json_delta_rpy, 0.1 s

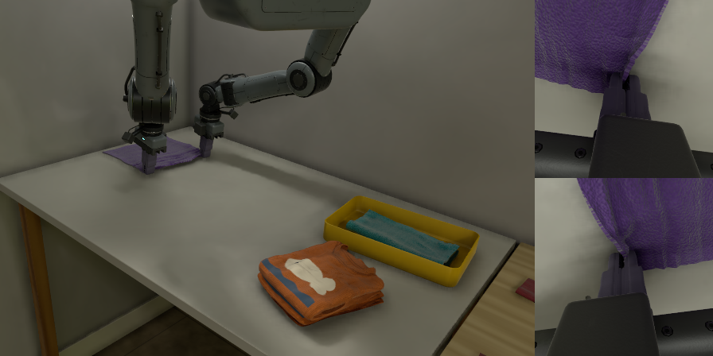R 533 -137 15, 16 3 -99, 97 18 16, 3. L 494 78 15, 16 3 -99, -97 -19 -16, 5. Base. Camera -808 628 612, 73 -56 -40, -59 -81 6

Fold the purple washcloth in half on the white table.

{"right": {"position": {"x": -0.6, "y": -0.6, "z": 3.5}, "rotation": {"roll": 0.1, "pitch": -0.8, "yaw": -0.2}, "grip": 0.00}, "left": {"position": {"x": -0.4, "y": -0.6, "z": 3.6}, "rotation": {"roll": 0.0, "pitch": -0.8, "yaw": 0.1}, "grip": 0.07}}
